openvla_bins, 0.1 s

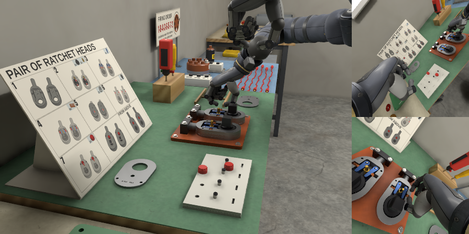R 146 -32 1119, 0 93 36, -96 -11 27, 7, tips 18 31 106, 18 62 108, 7 44 74, -10 40 66, -21 39 60. L 139 -119 628, 1 93 37, 80 22 -56, 5, tips 18 -33 106, 18 -62 108, 7 -44 74, -10 -40 66, -22 -39 59. Base. Camera 422, 0 -93 -37

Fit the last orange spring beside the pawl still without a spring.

128 131 129 128 128 128 18 128 128 128 128 128 128 128 128 128 128 128 128 128 128 128 128 128 128 128 128 128 13 128 128 128 128 128 128 128 128 128 128 128 128 128 128 128 128 128 128
